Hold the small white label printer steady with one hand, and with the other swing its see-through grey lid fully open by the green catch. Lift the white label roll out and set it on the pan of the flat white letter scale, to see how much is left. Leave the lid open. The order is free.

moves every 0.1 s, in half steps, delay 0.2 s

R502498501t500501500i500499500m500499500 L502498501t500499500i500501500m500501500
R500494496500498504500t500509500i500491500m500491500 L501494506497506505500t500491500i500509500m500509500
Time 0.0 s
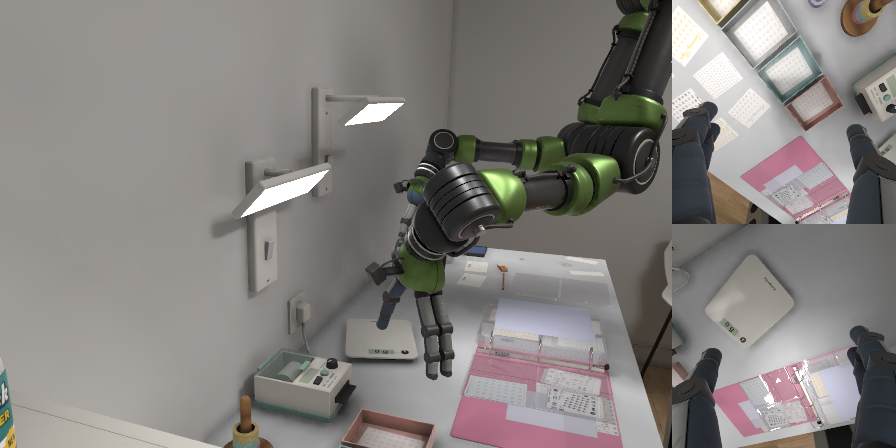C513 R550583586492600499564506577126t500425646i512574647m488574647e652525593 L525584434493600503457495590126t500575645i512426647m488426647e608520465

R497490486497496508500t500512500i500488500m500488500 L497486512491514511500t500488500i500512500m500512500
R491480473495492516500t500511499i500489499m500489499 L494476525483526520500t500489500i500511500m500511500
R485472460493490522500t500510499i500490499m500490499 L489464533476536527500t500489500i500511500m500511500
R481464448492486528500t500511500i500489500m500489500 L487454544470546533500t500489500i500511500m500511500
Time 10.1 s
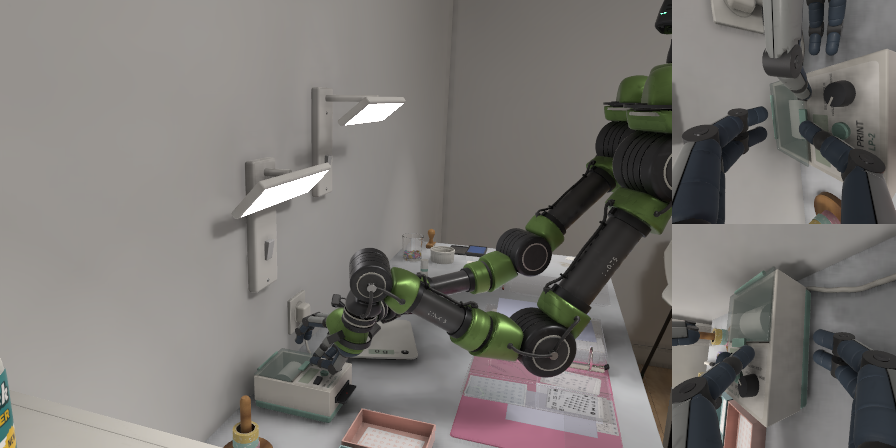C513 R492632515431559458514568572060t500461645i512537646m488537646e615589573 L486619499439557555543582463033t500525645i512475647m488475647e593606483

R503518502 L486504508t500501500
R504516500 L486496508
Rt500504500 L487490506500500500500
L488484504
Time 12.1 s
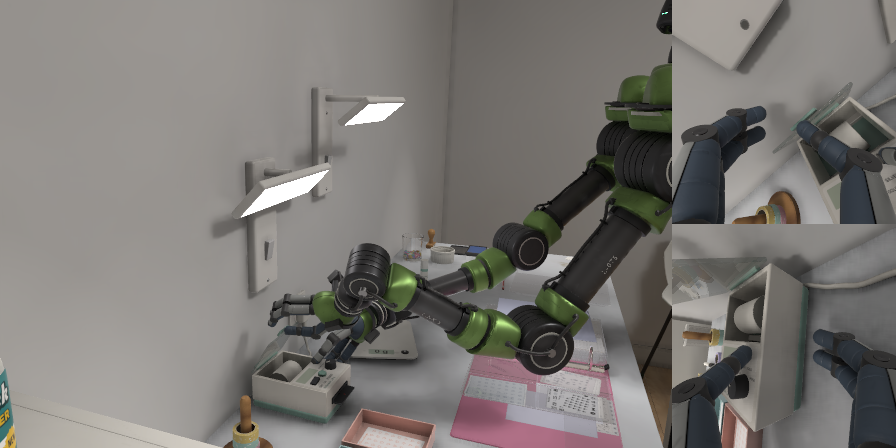C513 R492634515430557457513569571062t500459646i512537646m488537646e612585572 L473605499415540533552571547032t500522645i512474647m488474647e590604482

Rt500514499 L459498512553446486500t500503501
L463502514550450489500
L468506513543456492500t500501500
L479506511529468495500
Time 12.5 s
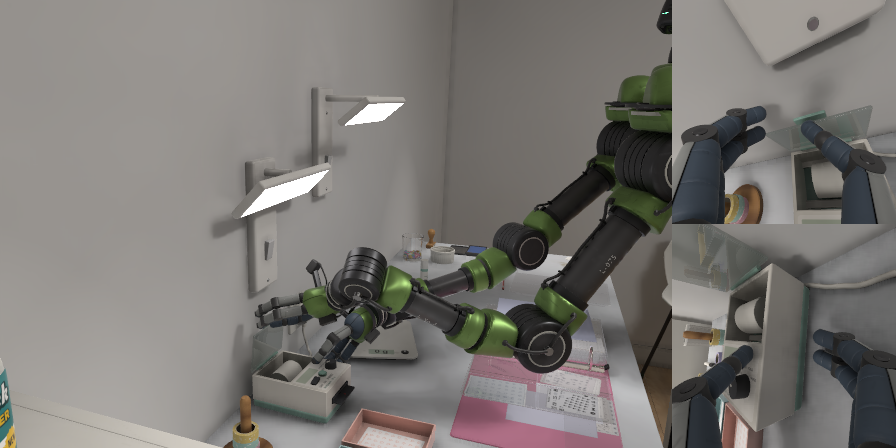C513 R492634515430557457513569571061t500460646i512537646m488537646e612585572 L466604501410540517536547580036t500527646i512474647m488474647e590604484

Rt500514498 L489504507518482497500t500504500i500497500m500497500
L508502498513494491500t500512500i500488500m500488500
L526502493512502484500t500518500i500486500m500486500
L544508490516506475500t500518500
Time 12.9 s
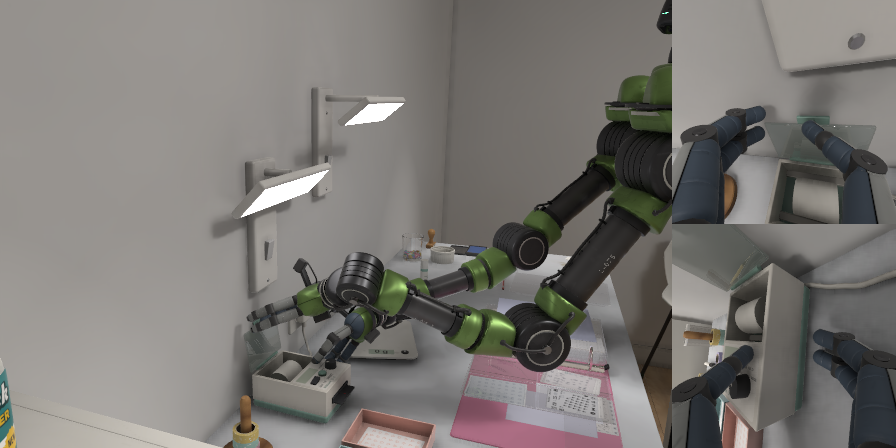C513 R492634515430557457513569571060t500461646i512537646m488537646e612585572 L463605502409541508522531592039t500528645i512472647m488472647e591605486

Rt500513499 L556514493519510467500t500508500
L559522500522510462500t500501500
L554526504522512462500t500497500
L544528509520510465500
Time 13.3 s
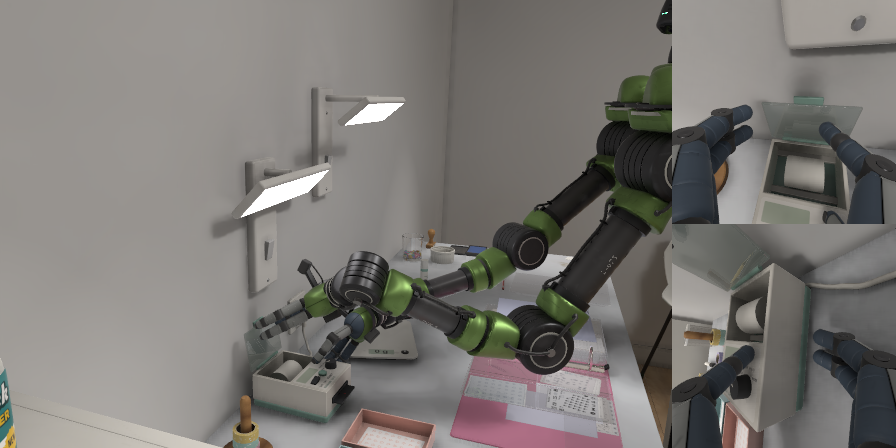C513 R492634515430557457513569571059t500461645i512537646m488537646e612585572 L470607501417553515529519594068t500545645i512460647m488460647e591605484

L534526510517508473500
L521518508512506481500
Rt500512499
hold
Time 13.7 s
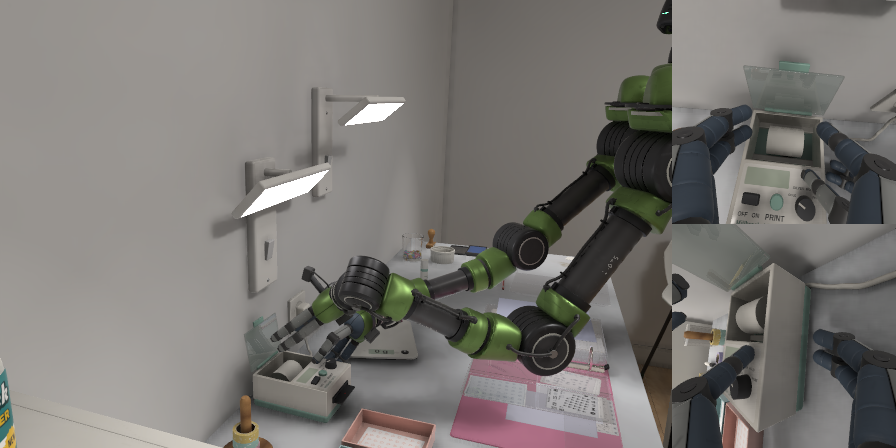C513 R492634515430557457513569571059t500461645i512537646m488537646e612585572 L477612502429565526536502593066t500543645i512460647m488460647e591605482

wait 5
L499500502
hold
Rt500511499
hold
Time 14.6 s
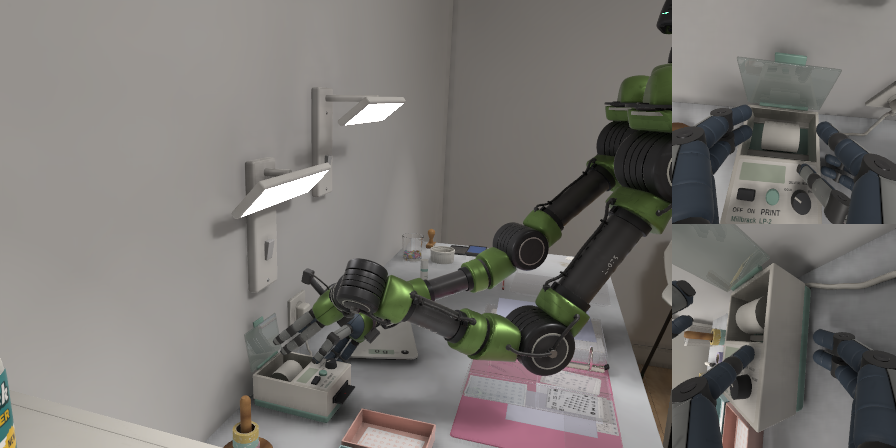C513 R492634515430557457513569571059t500461645i512537646m488537646e612585572 L478613502431567528537499593066t500543645i512460647m488460647e590604481

hold
R506506502504502498500 L499510502492500483500
R507494504504504498500 L495522504486500465500
R514478518504506498500 L490534508478502448500
R523462535503504499500 L490540508475502439500
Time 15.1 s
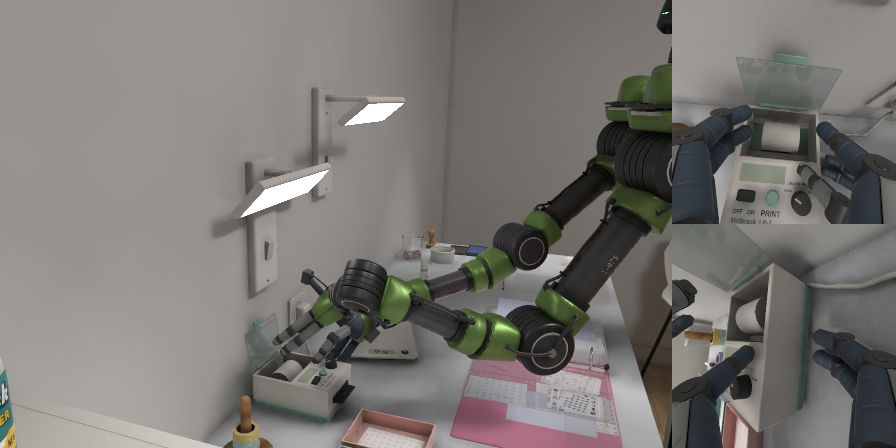C513 R492634515430557457513569571059t500461645i512537646m488537646e612585572 L478613502432568528537500593066t500543645i512460647m488460647e590604481

R535450557501500506500t500506500 L489540510472504435500
R544442573500496514500t500498500 L492540509473504438500
R557442590503492521500t500492501 L496542507481502455500
R569440605507492523500t500491500 L500544504t500497500i500502500m500502500
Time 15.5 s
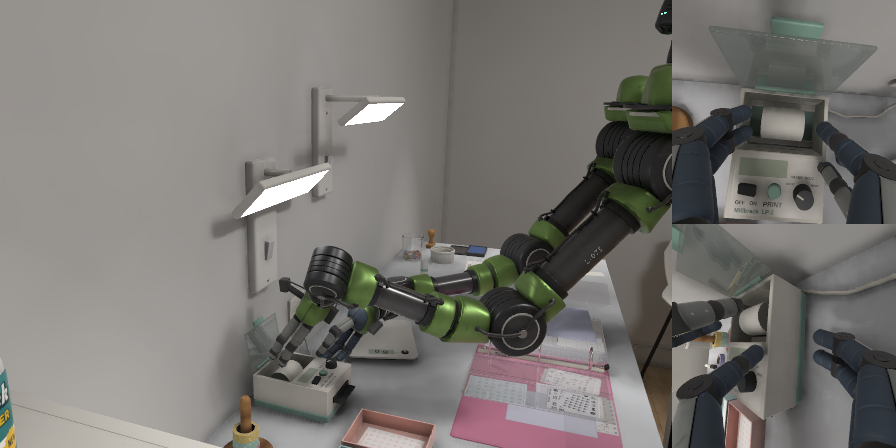C513 R494629519429558459515568572049t500471645i512537646m488537646e619594575 L476621503458589518538500592066t500543645i512460647m488460647e576594483

R576440616509492522500t500493500 L502540501t500496500i500503500m500503500
R581442622512494519500 L503532499498500499500t500498500i500502500m500502500
R582448625515496514500 L503522499t500495499i500504499m500504499
R584454626517500511500 L502516501t500496500i500504500m500504500
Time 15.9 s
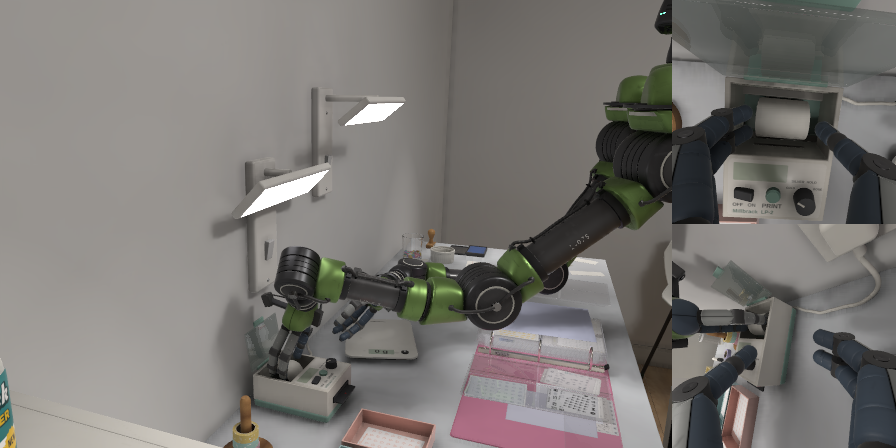C513 R504620535425551458504567574058t500463645i512537646m488537646e632605584 L475628504476597511539499592063t500540645i512461647m488461647e568584485

R584460626521502508500 L502514501t500495500i500505500m500505500
R584464629523506505500 Lt500500501i500505500m500499500
R584464629525508502500 L503504499t500495500i500503500m500503500
R586466630524510499500 L503502499t500490498i500506499m500506499
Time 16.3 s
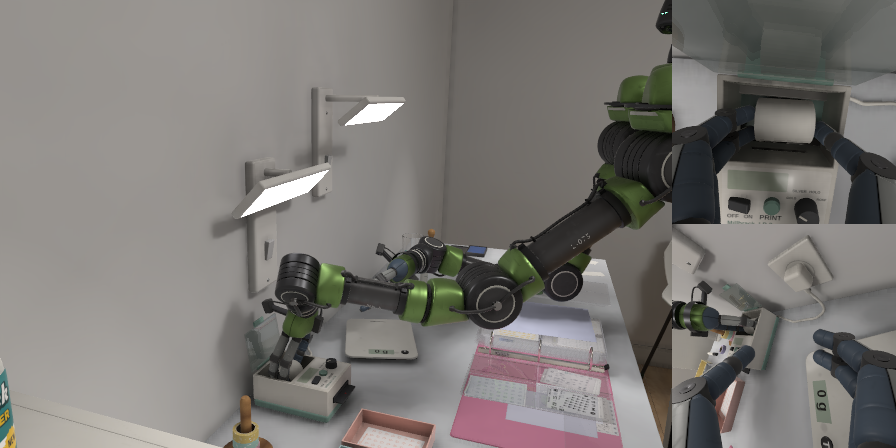C513 R517612556421549462499560580059t500461645i512537646m488537646e646612591 L475631504476597510539500592055t500537645i512464647m488466647e568584486

R587470628524512496500 L503492499t500485497i500509499m500509499
R586474627523514493500 L503476499502500501500i500509498
R581476619522516491500 L503456499505500508500t500485497i500510498m500511498
R576478609522518491500 L506436499507500516500t500486497
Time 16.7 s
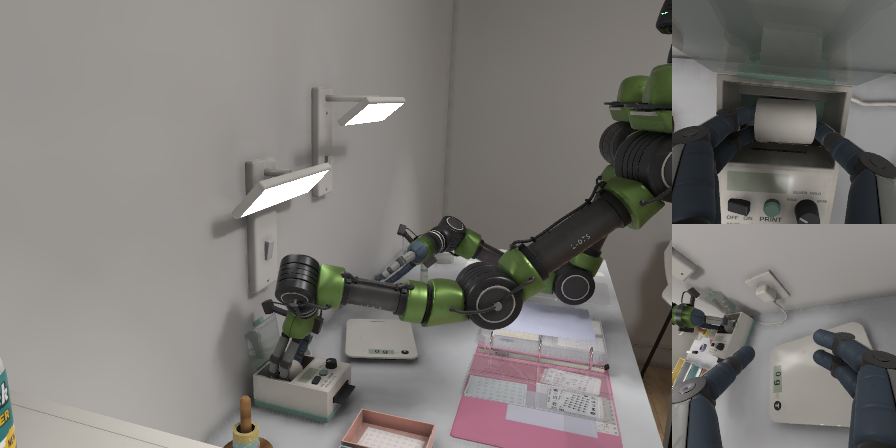C513 R531606577420553473502548587059t500461645i512537646m488537646e656616595 L475631504476597510539500592053t500536645i512465647m488466646e568584485

R564482590518516490500 L514424497510500525500i500511498
R549488569514514492500 L521416492515500533500
R530492542 L532418487518500539500
L538426484518500539500
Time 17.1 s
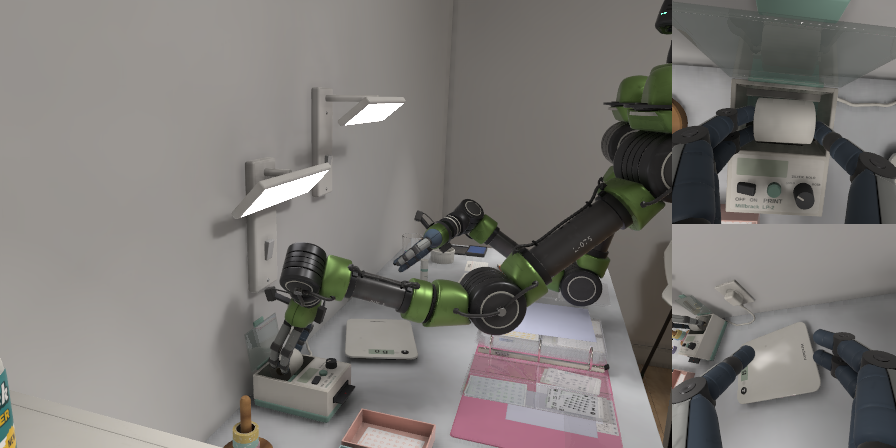C513 R543603596420559487513537592059t500461645i512538646m488538646e663617597 L476623504470594513539500592053t500535645i512465647m488466647e571587485

L534448488512500529500
L520472494507500516500
hold
L502498501
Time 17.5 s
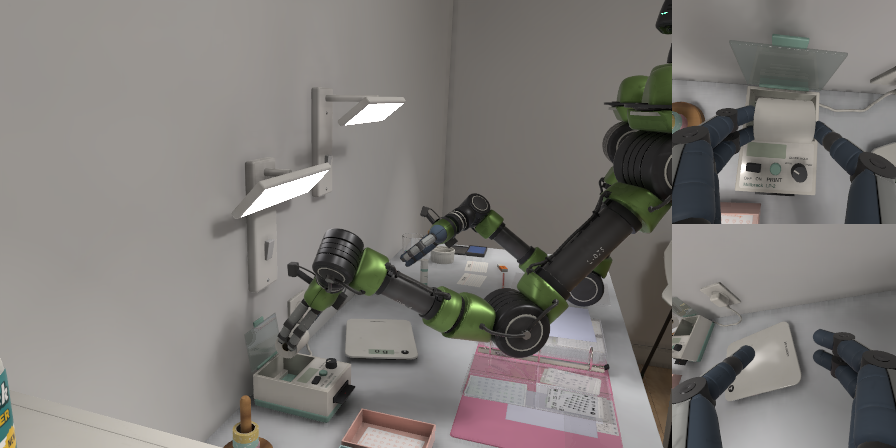C513 R547602601421561492517534593059t500461645i512537646m488537646e664618597 L481610502451584521539500592053t500535645i512465647m488466647e580597482

R502500501
hold
hold
hold
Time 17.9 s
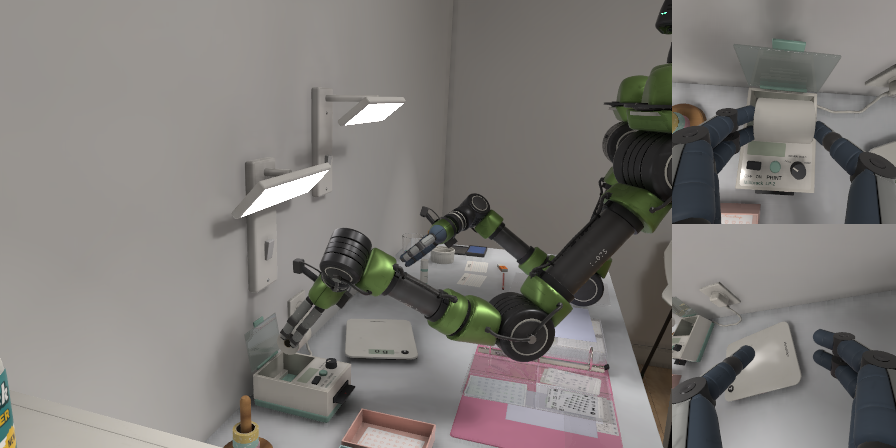C513 R547602601421561492517533593059t500461645i512537646m488537646e664618597 L481609502449583522539500592053t500535645i512465647m488466647e581598482

L504496500
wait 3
L503498499
hold
hold
L522492518501502503500
L543486541502504504500
L571480575503508507500
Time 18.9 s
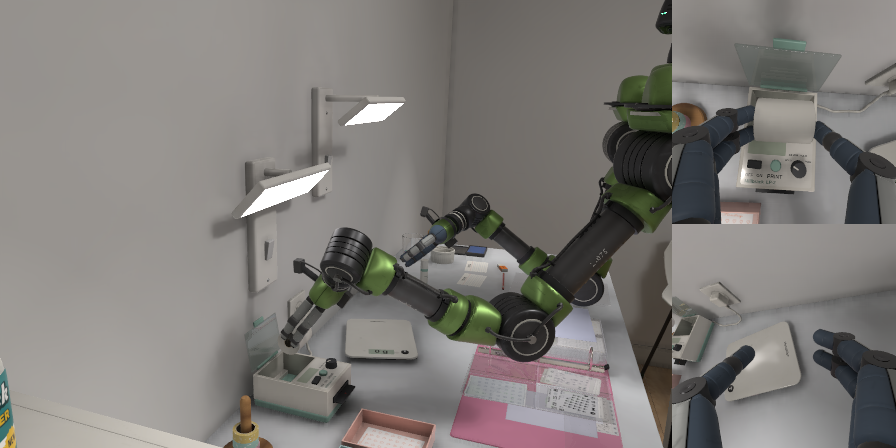C513 R547602601421561492517533593059t500461645i512537646m488537646e664618597 L481609501449583522539500592053t500535645i512465647m488466647e582598481

L590480604505510508500
L600484622505512510500
L601490632506512509500
L600498634506512509500
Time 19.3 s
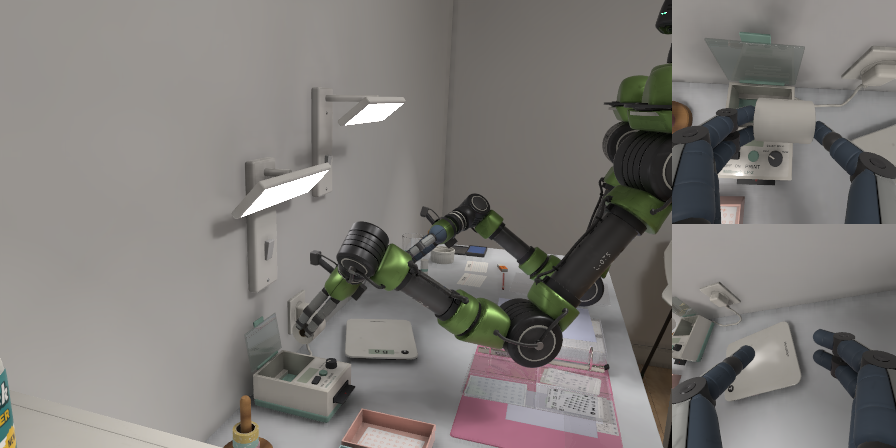C513 R547602601421561492517533593059t500461645i512537646m488537646e664618597 L490607511447581525542500591053t500535645i512465647m488466647e588603485

L596506636506512509500
L595518635506512509500
L592528636506512509500
L590542632506512509500
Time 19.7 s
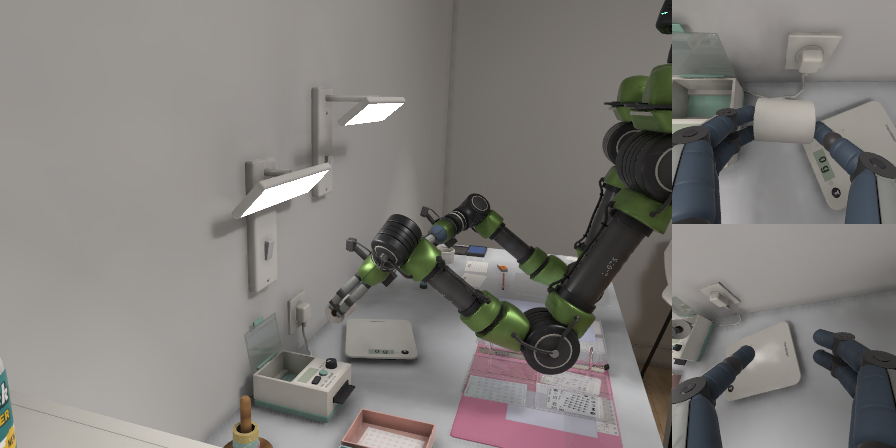C513 R547602602421561492517533593059t500461645i512537646m488537646e664618597 L506606533445577531548500588053t500535645i512465647m488466647e601610493

L584556626506512509500
L574572608506512509500
L561580588506510509500
L544580561505510508500
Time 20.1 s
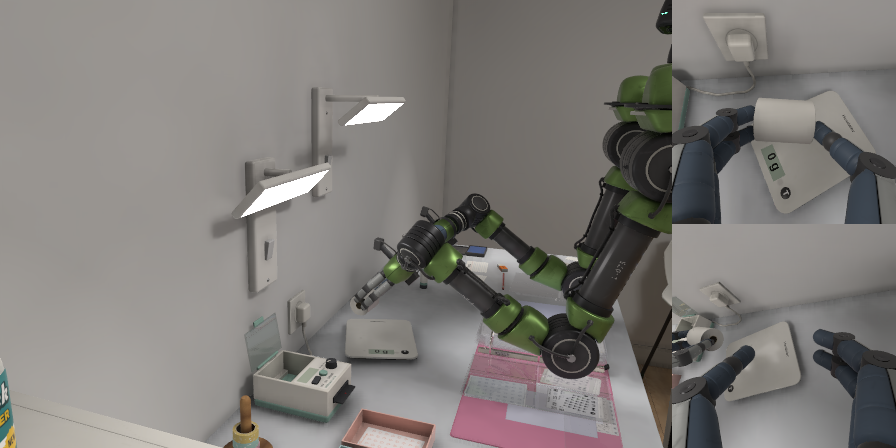C513 R547602602421561492517533593059t500461645i512537646m488537646e664618597 L521612556443574536553500585053t500535645i512465647m488466647e614615497

L529572540
L518558521502504504500
L508546510
L503534502
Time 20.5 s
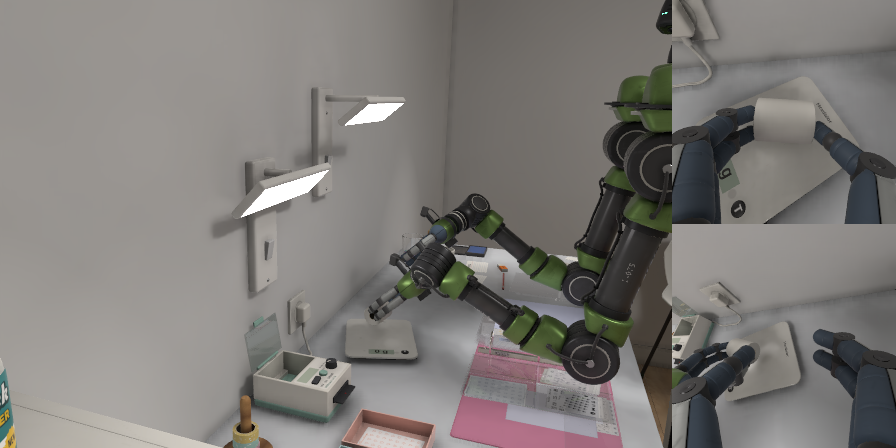C513 R547602602421561492517534593059t500461645i512537646m488537646e664618597 L529625568442570541558500582053t500535645i512465647m488466647e624618496

L501522498
L501512498
hold
hold
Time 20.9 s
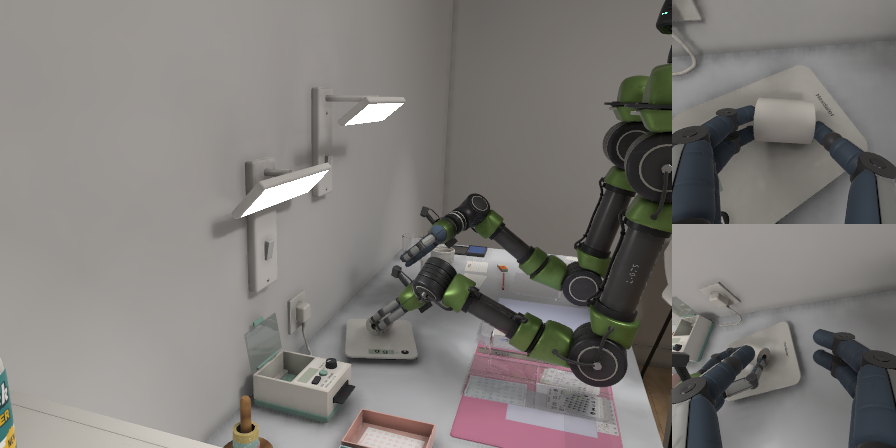C513 R547602602421561492517534593059t500461645i512537646m488537646e664618597 L530632569442569542558500581053t500535645i512465647m488466647e627618495

hold
hold
hold
L501500498
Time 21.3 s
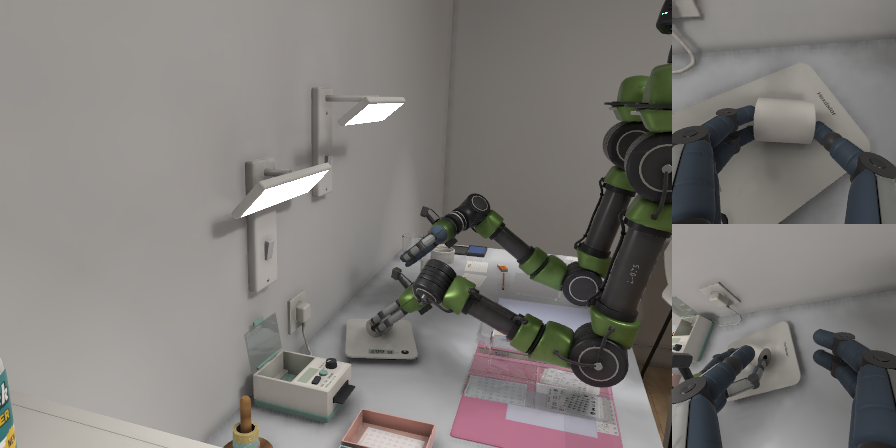C513 R547602602421561492517534593059t500461645i512537646m488537646e664618597 L530633569442569542558500581053t500535645i512465647m488466647e627618495

hold
hold
Lt500493499i500505499m500506499
Lt500499500i500500501m500500501
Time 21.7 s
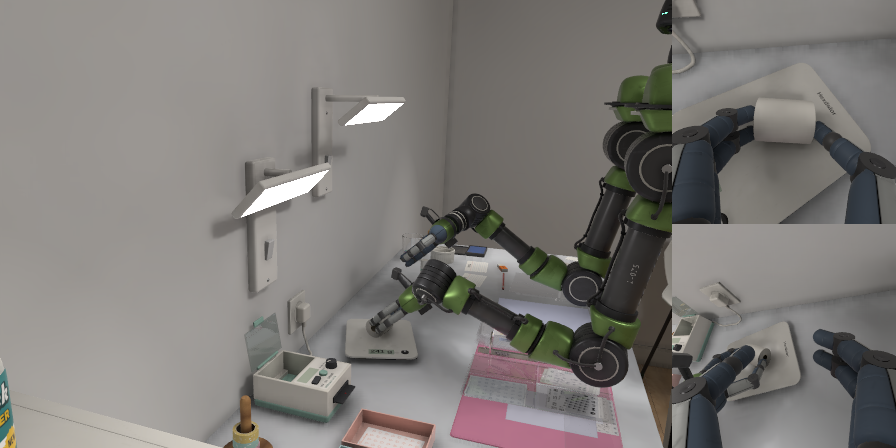C513 R547602602421561492517534593059t500461645i512537646m488537646e664618597 L530633569442569542558500581053t500535645i512465647m488466647e627618495

Lt500501500i500499500m500499500
L500500500t500503500i500497500m500497500
Lt500504500i500496500m500497500
Lt500505500i500495500m500494500
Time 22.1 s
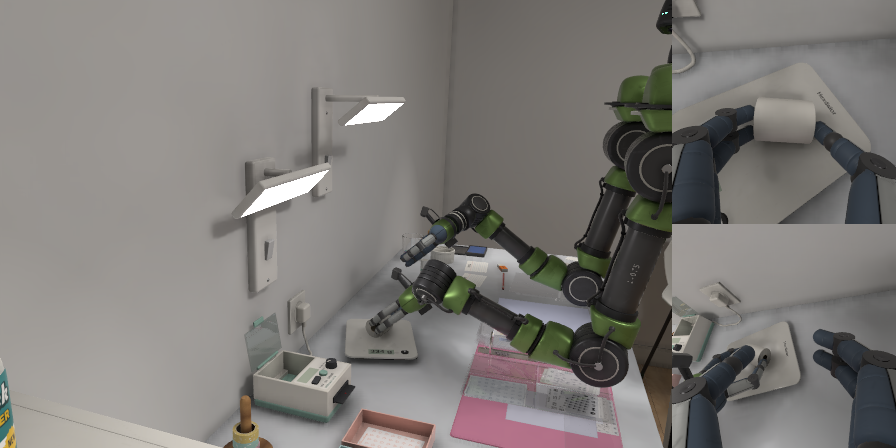C513 R547602602421561492517534593059t500461645i512537646m488537646e664618597 L530633569442569542558500581056t500537645i512464647m488464647e627618495

Lm500496500
hold
hold
hold
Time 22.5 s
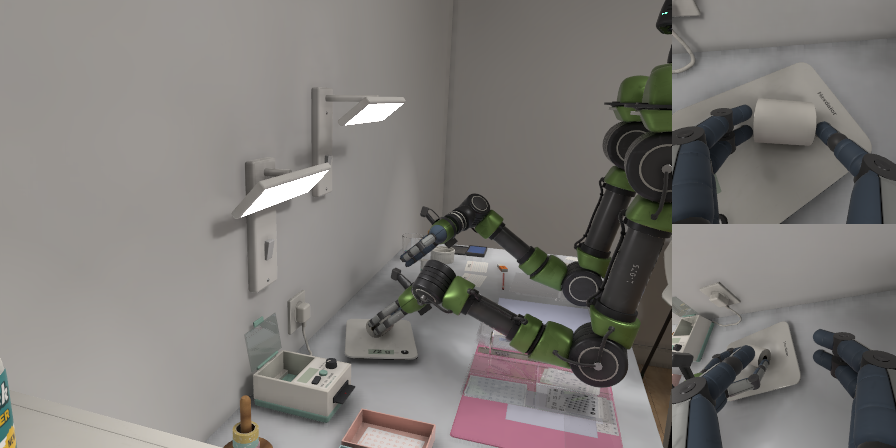C513 R547602602421561492517534593059t500461645i512537646m488537646e664618597 L530633569442569542558500581065t500542645i512459647m488460647e627618495

L505494496t500506501i500494500m500494500
L509488494
L517476487t500504500
L529462480
L536446473
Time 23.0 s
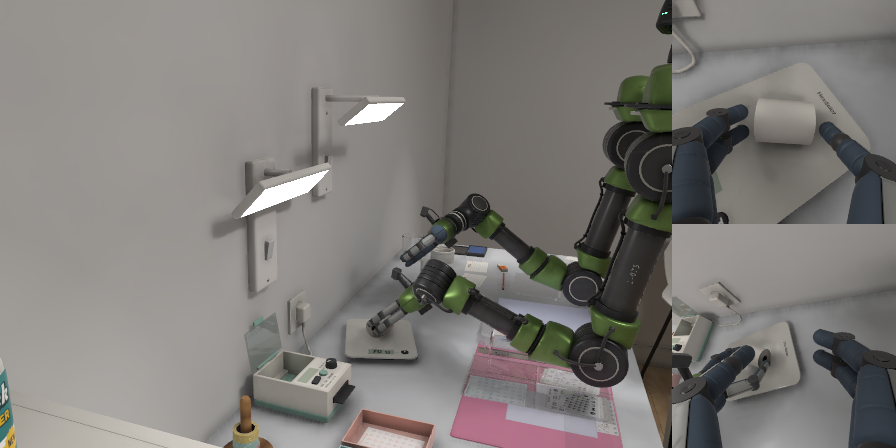C513 R547602602421561492517534593059t500461645i512537646m488537646e664618597 L530633569442569542558500581075t500547646i512455647m488455647e627618495

L542432470
L542422470
L541418472
L538422474
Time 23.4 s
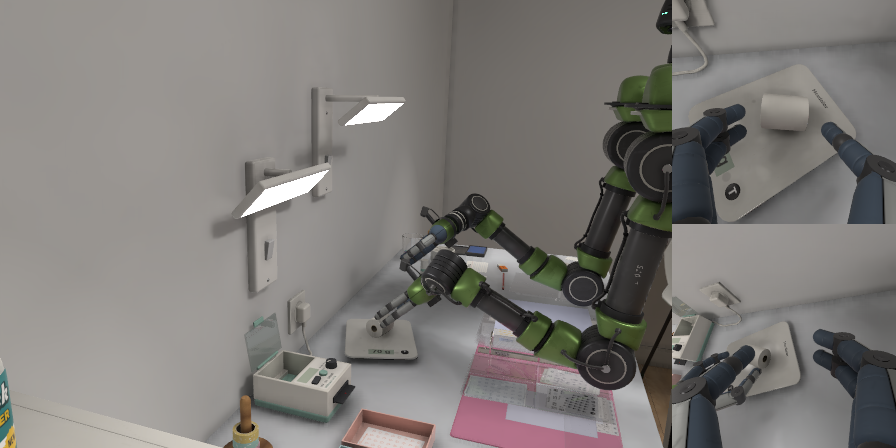C513 R547602602421561492517534593059t500461645i512537646m488537646e664618597 L535625565441569542558500581077t500548645i512453647m488454647e630619494

L531432477
L522450483
hold
L505488496
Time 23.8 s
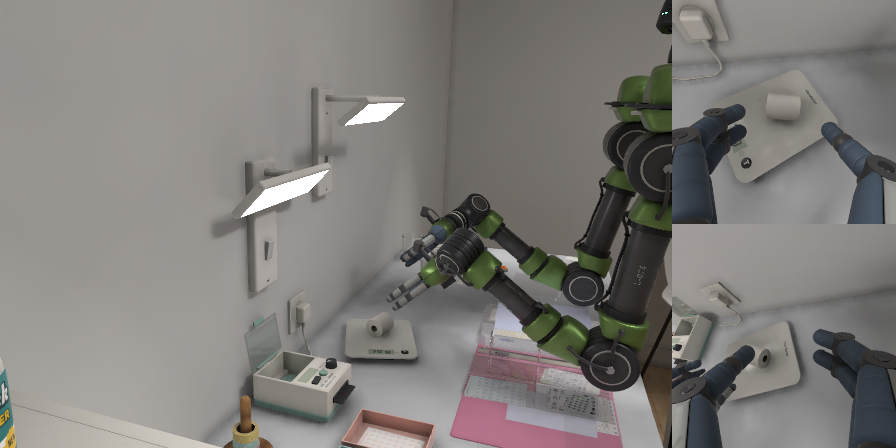C513 R547602602421561492517534593059t500461645i512537646m488537646e664618597 L541612561442569542558500581077t500548645i512453647m488454647e631619493

hold
L503498499
hold
hold
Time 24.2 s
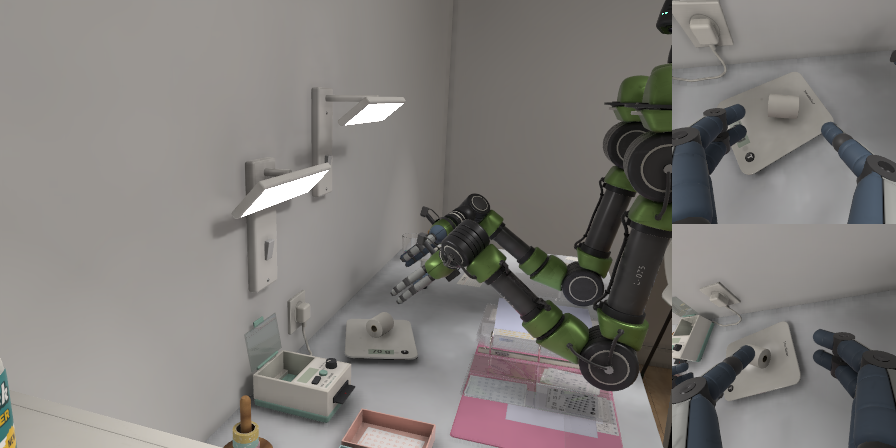C513 R547602602421561492517534593059t500461645i512537646m488537646e664618597 L543609560442569542558500581077t500548645i512453647m488454647e630619493

hold
hold
hold
hold
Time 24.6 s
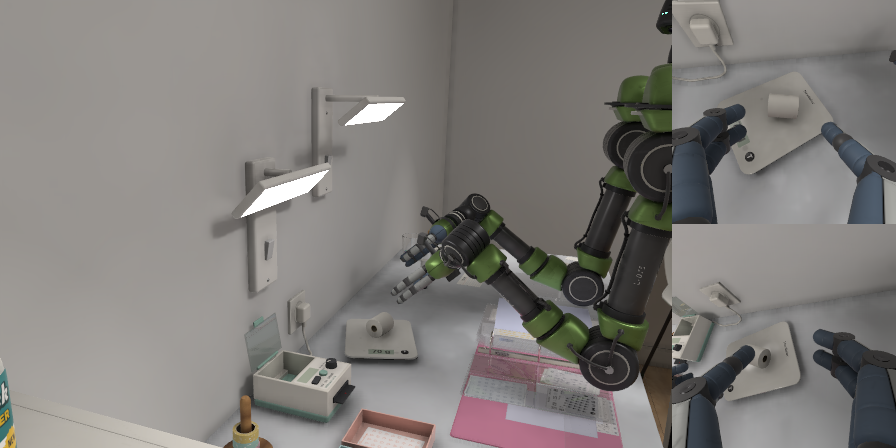C513 R547602602421561492517534593059t500461645i512537646m488537646e664618597 L543609560442569542558500581077t500548645i512453647m488454647e630619493

hold
hold
hold
hold
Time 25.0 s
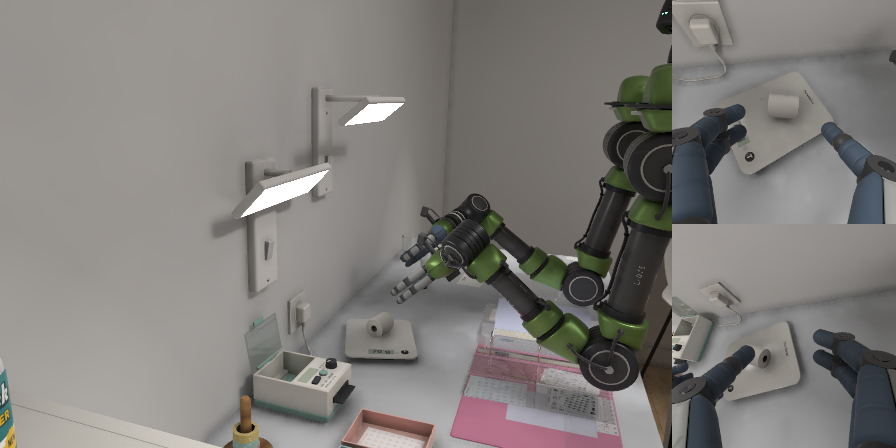C513 R547602602421561492517534593059t500461645i512537646m488537646e664618597 L543609560442569542558500581077t500548645i512453647m488454647e630619493

done
